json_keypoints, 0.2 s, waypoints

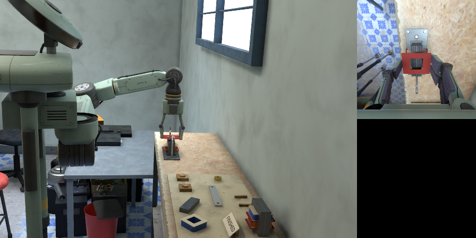R 613 293 84, 0 0 -100, 98 -18 0, 65. Base. Camera 201 -1258 531, 27 94 -23, 96 -26 5
{"arm": {"points": [612.7, 292.7, 204.4, 570.7, 300.3, 84.4, 654.3, 284.8, 84.3]}, "base": [0.0, 0.0, 0.000]}

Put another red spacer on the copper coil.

{"arm": {"points": [612.3, 292.0, 201.2, 572.0, 299.8, 81.2, 652.9, 284.6, 81.2]}, "base": [-0.5, 0.1, 0.000]}
